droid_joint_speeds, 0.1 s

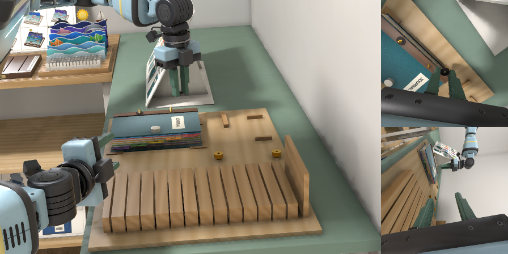R joints 13 62 -22 137 129 -18 -5, 335 -125 144, 36 93 -8, -8 12 99, 45. L joints 108 63 -87 107 82 -83 -12, 485 344 91, 1 0 -100, 83 55 1, 18. Torso joints 372. Base. Camera 446 -1199 628, 4 92 -38, 100 -6 -5

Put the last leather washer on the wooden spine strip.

[0.00, 0.00, -0.01, 0.00, 0.00, 0.00, 0.00, 0.59, -0.13, 0.03, 0.15, 0.25, -0.07, -0.04, 2.10, 0.85, 0.001, 0.000, 0.000, 0.00]
